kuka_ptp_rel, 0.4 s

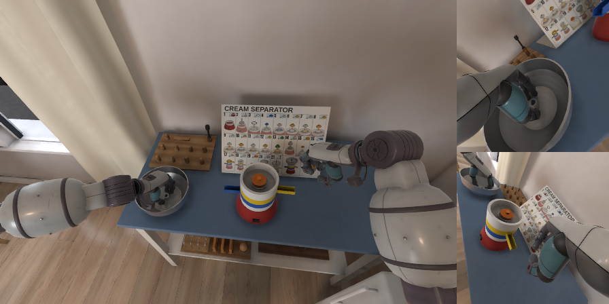R joints 7 44 24 115 66 -85 -25, 515 -497 217, 0 0 -100, 87 49 -1, 4, tips 24 41 133, 27 76 135, 9 54 92. L joints 69 41 -91 108 24 -53 61, 613 40 35, 2 0 -100, -91 42 -2, 32, tips 21 -32 153, 34 -84 155, 9 -84 154. Torso joints 540. Base. Camera 147 -222 810, 65 -1 -76, -8 -99 -6

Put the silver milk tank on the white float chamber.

R: GRIP(3.4)
L: PTP_REL {A1 -0.07, A2 -0.03, A3 0.00, A4 -0.06, A5 -0.07, A6 0.03, A7 0.01}
L: GRIP(25.6)
L: SET_thumb({thumb_x -0.1, thumb_y -4.5, thumb_z 0.2})
L: SET_index({index_x 0.0, index_y 3.5, index_z 0.0})
L: SET_middle({middle_x 0.0, middle_y 3.9, middle_z 0.2})
